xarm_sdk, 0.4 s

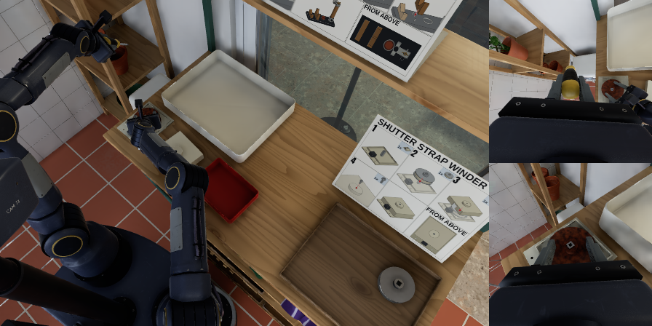R 545 405 45, 54 59 -60, 74 -68 0, 60. L 561 462 366, 63 33 -71, -16 -83 -53, 28. Base. Camera 72 -339 1157, 40 25 -88, 53 -85 0
right.set_servo_cartesian([544.8, 404.8, 44.7, -179.7, -52.9, 47.2])
right.set_gripper_position(465)
left.set_servo_cartesian([561.0, 461.7, 365.8, -143.3, -28.0, -30.2])
left.set_gripper_position(220)
base.move(0.0, 0.0, 0.0)

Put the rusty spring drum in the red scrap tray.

right.set_servo_cartesian([544.7, 405.0, 45.2, -180.2, -53.1, 47.7])
right.set_gripper_position(102)
left.set_servo_cartesian([560.9, 461.9, 366.0, -143.2, -28.1, -30.2])
left.set_gripper_position(0)
base.move(0.1, 0.0, 0.0)
